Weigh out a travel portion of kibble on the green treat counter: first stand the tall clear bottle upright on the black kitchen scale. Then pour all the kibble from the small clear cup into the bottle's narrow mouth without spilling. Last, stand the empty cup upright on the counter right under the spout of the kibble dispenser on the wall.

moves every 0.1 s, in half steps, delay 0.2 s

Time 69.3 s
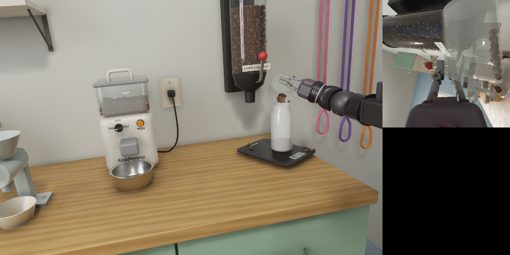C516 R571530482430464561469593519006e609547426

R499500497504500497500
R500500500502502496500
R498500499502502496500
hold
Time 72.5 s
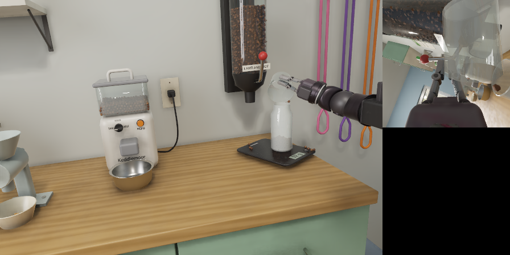C516 R569530479427465558480593531006e609547425

R498500499502502496500
R498500499504502497500
hold
R499500497501500498500
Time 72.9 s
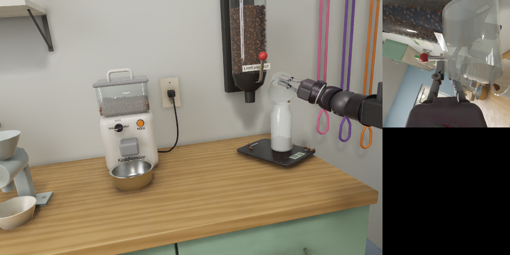C516 R569530479427465558482593532006e609547425

R499500497502500496500
R498500499504500497500
R498500499504500497500
hold
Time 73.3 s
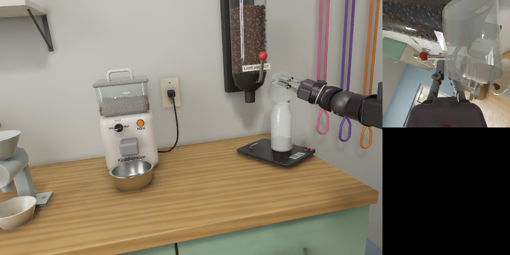C516 R569530478426466558483593534006e609547425

R499500497501500498500
R499500497502502496500
R498500499504502497500
R498500499504500497500
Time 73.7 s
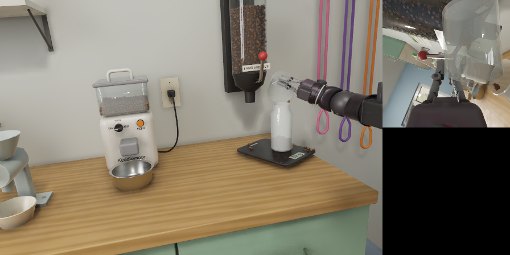C516 R568530478426466557485592535006e609547425

hold
R499500497502500496500
hold
R499500497502502496500
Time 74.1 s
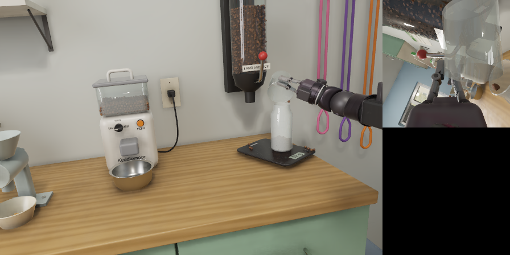C516 R568531478425466557487592538006e609547425

hold
R498500499504500497500
R498500499504500497500
R498500499504500497500
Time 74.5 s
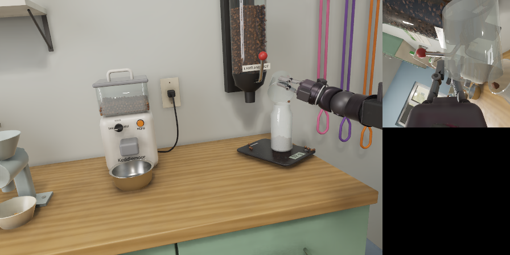C516 R568531477425466557489591539006e609547424

R499500497504502497500
R499500497504502497500
R499500497504500497500
R497500496505500496500
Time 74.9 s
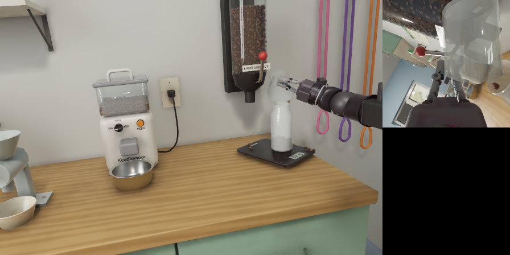C516 R567531477425467557491591541006e609547424

R497502496505502496500
R497502496503502495500
R499502497505502496500
R498500499505502496500
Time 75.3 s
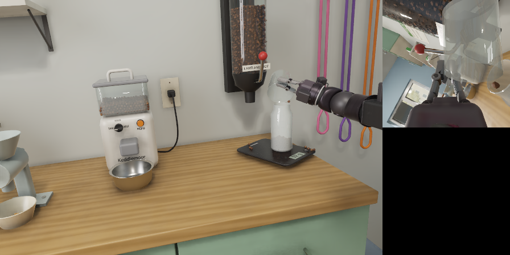C516 R567531476424467557495589544006e608547423

R496500498505502496500
R497500496505502496500
R499500497
hold
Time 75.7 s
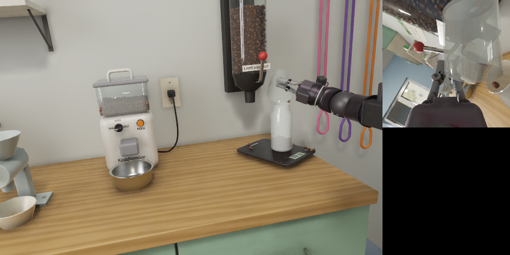C516 R566531476424468557498588547006e608547423

hold
R504496509498496504500
R509490516497494510500
R517482523493490517500
R523476521491488525500
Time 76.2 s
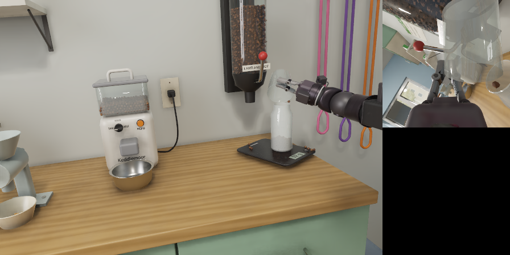C516 R567531476424467556497588547006e608547424

R523474503487488529500
R517476480484490530500
R512478461480492530500
R507482452478494529500
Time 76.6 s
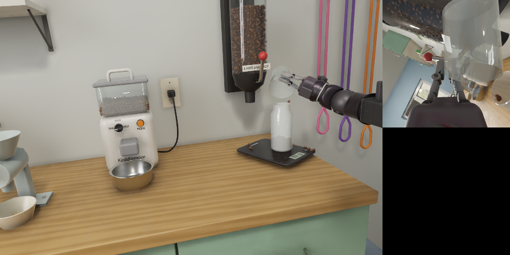C516 R571527479426459552479589540006e611547429

R504488446477494526500
R500492444475494525500
R495496445474494524500
R490502450472494524500
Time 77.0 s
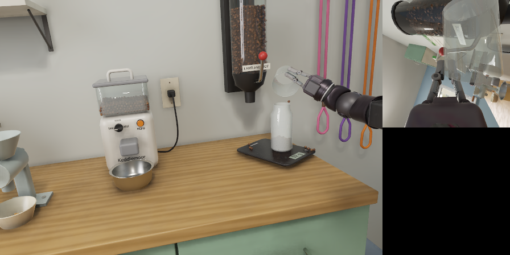C516 R572523470433452556458587525006e610547417

R487506457471494521500
R484510462469494520500
R478514468470496518500
R476518474469496515500
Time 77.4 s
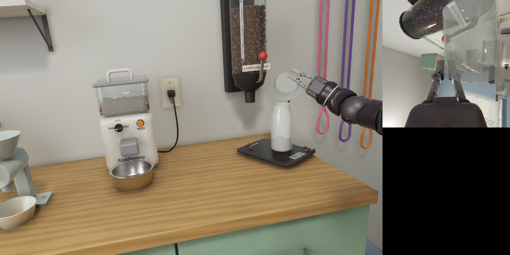C516 R570524458439453564440580502006e605547400

R473522479467496515500
R470524484467498515500
R466528487466498514500
R467532489466498514500
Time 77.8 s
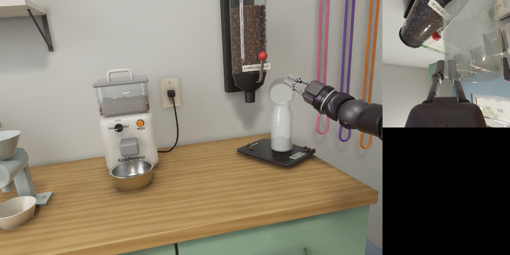C516 R565528452443461572431570483006e599547392

R468532492465500511500
R465536493465502511500
R465538493465504511500
R465540493465504511500
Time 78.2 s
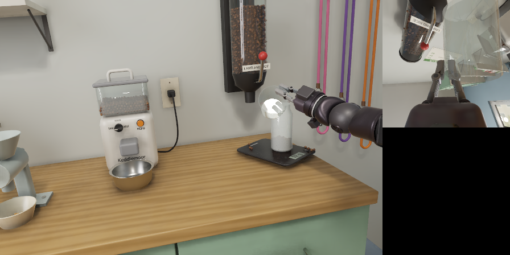C516 R558534450445473579425558468006e594547388

R468538492467504512500
R470538493468506510500
R478528495475508509500
R484520496483506507500
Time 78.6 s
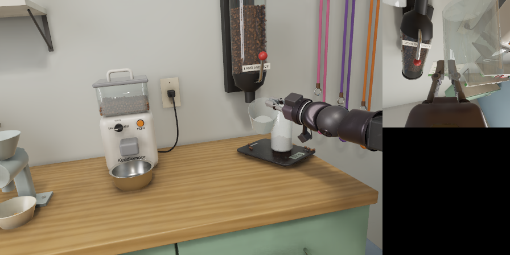C516 R551542449450490586419541458006e586547384

R485518494486504504500
R485518494486502504500
R487518495485504503500
R483526493478506507500
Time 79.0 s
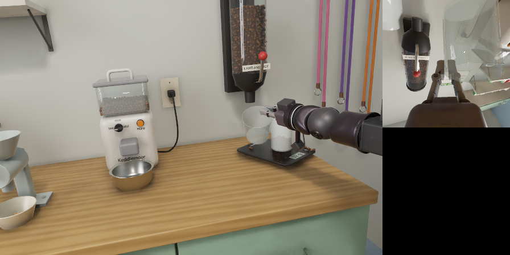C516 R546548448454501589415529455006e581547382

R477536488472510510500
R476542485469514511500
R477542483468516510500
R480540483469516508500
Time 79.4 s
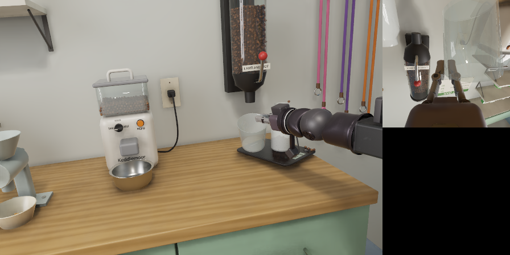C516 R543553446458512590412518456006e577547381

R481538481470516509500
R483534482473516508500
R486530484477516506500
R489524487482514504500
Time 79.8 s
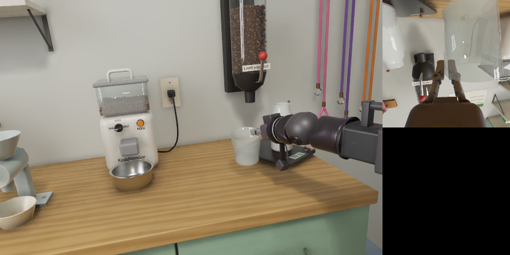C516 R538562442467529590406503465006e569547378

R492516489486510504500
R497512494489506503500
R497506496493504501500
R499502497
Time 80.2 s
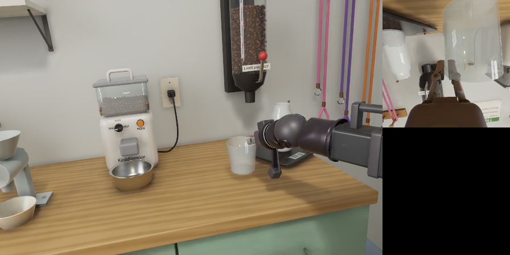C516 R536567439475540588403494475006e564547376

hold
R500500500
hold
R500502500
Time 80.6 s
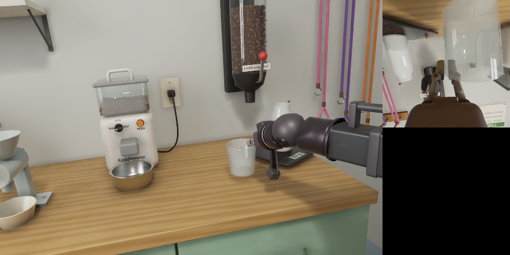C516 R535568439476543587403493477006e563547376

R500510500e500512500
R500524500e500526500
R500534500e500536500
R500534500e502534501
R500520500e502520501
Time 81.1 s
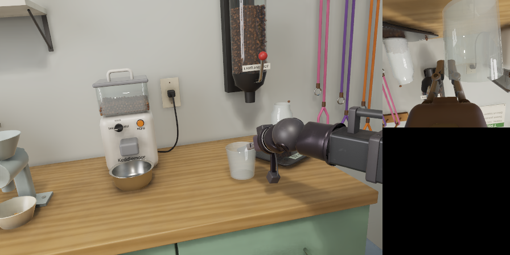C516 R535571439476543587403493477006e563549376

hold
hold
R500500500500500500526
hold
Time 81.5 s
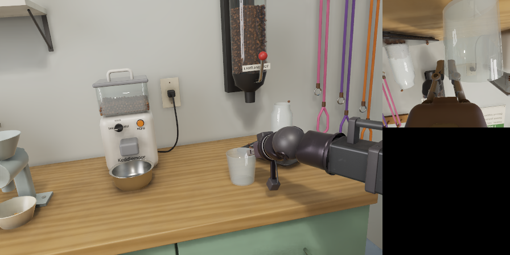C516 R535575439476543587403493477006e563554376

hold
hold
hold
hold
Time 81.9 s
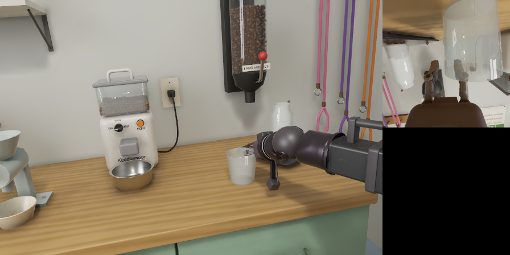C516 R535575439476543587403493477032e563554376

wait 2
R502498501
R502486501e500486500
R500470500e500470500
R500454500e500460500
R500450500e500456500
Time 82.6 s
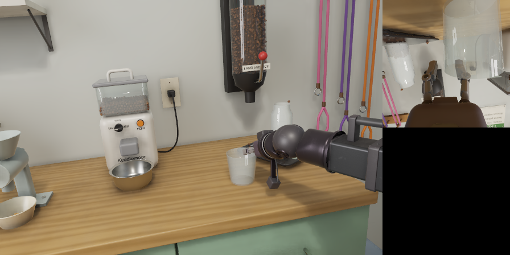C516 R535572439476542587403493477032e563551376

R500456500e499456502
R500470500e499468502
hold
hold
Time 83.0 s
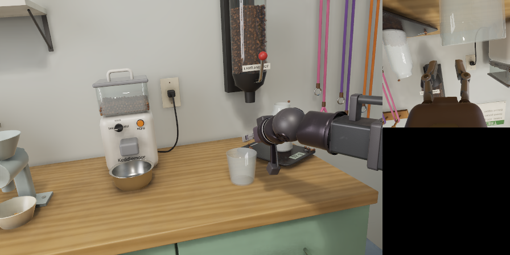C516 R535563439476542587403493476032e563543376

R486502504500502500500
R470502509497506501500
R444506516495512502500
R425508522493516501500
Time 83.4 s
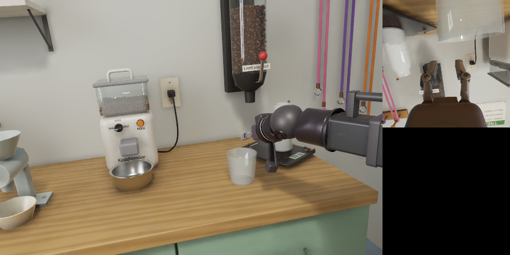C516 R533563439477543587403493478032e562542376

R414510527493520501500
R413512531490522502500
R421514535490526502500
R436516541487530502500
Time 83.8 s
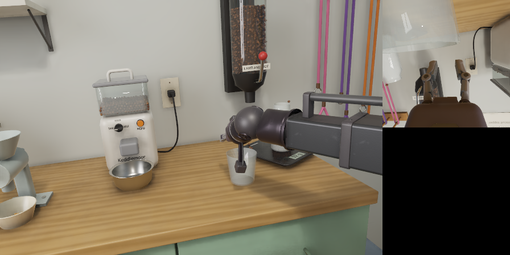C516 R515565445489548587401491493032e538542384

R468518544487532502500
R496518546486534504500
R522518543486534504500
R538518543485534503500
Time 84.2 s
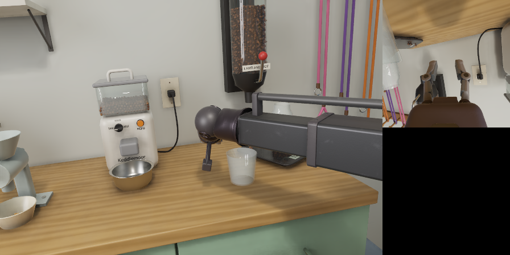C516 R507569454509555583402489517032e521542396

R547518543486534501500
R548518546487536500500
R545518544487536500500
R542516545487536500500
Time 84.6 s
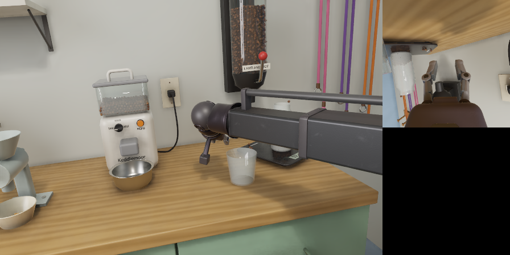C516 R515572462525563574409490540032e520542406

R538512543487536500500
R536512544487536500500
R532512542487534502500
R530512538486534504500
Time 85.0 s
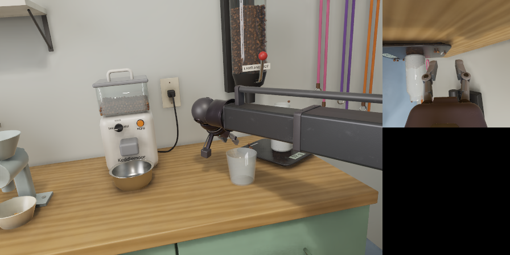C516 R524576472543569558423495563032e519542422

R531514535487534507500
R531518527488532510500
R532520521488530514500
R527518517490526515500
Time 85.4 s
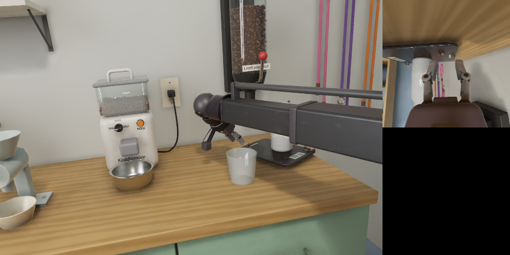C516 R531579480553576539441499581032e520542438

R524514510493520514500
R518512505494516511500
R513508505496512507500
R507506504497506505500
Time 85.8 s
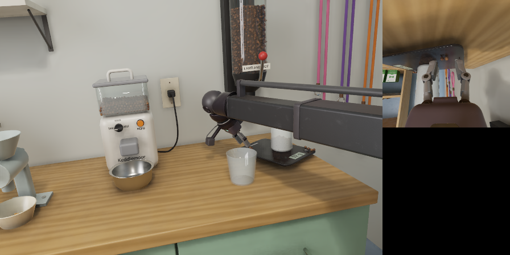C516 R536582483550583524456500590032e525542449

hold
R501500498
hold
hold
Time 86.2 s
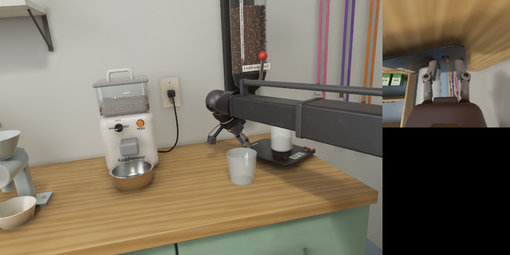C516 R538583483548585521460500592032e528542452

R502500501
R505502503499502502500
R510504503498502504500
R512506504499500506500
R512506504499500506500
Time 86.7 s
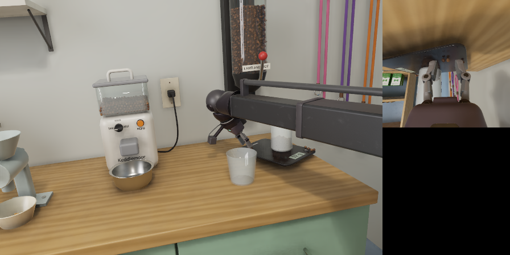C516 R538583483548585520461500592032e529542452

R513506505497500505500
R512506504496500507500
R510506503496500507500
R508504502497500505500
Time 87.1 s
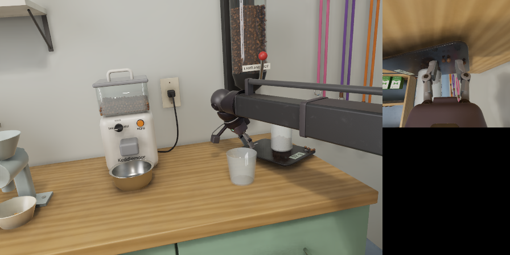C516 R541585484544588519461500592032e532542453

R505506503497500505500
R505504503
R504502502499500502500
hold
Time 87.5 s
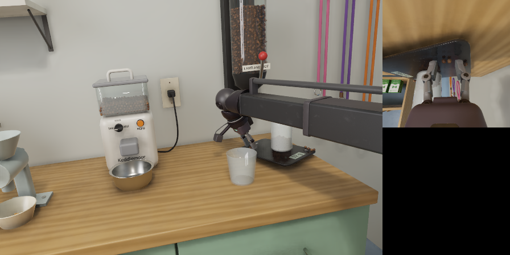C516 R542586485540590517461500592032e536542454

hold
R500500500500500500485
hold
hold
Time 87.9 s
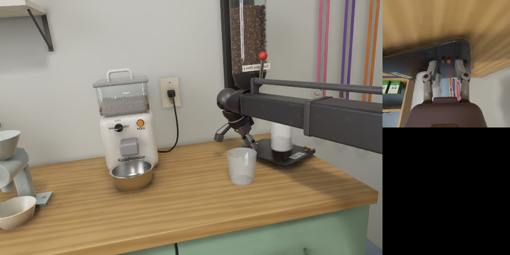C516 R543586485539591516461500592032e536542455

hold
hold
R500498500501500498500
R500496500503500495500
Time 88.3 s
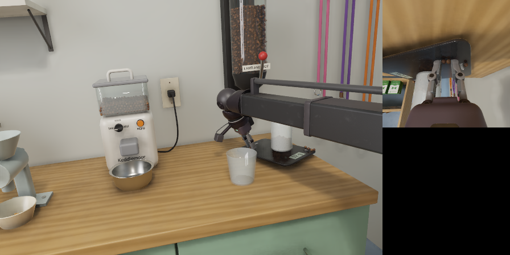C516 R543586485539591516461500592017e536542455

R500492500505500491500
R498488499507500488500
R496486498507500486500
R496484498507500483500
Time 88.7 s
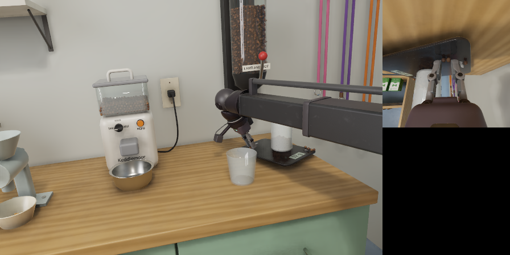C516 R543585485543588519461500592017e535542454

R496484498506500485500
R496486500507500488500
R498490499505500491500
R500492500501500494500
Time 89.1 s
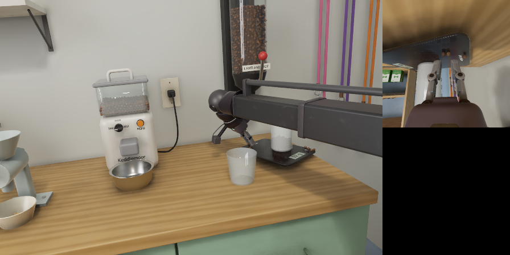C516 R542582484553582523461500592017e530542452

R500496500
hold
hold
R500500500501500503511
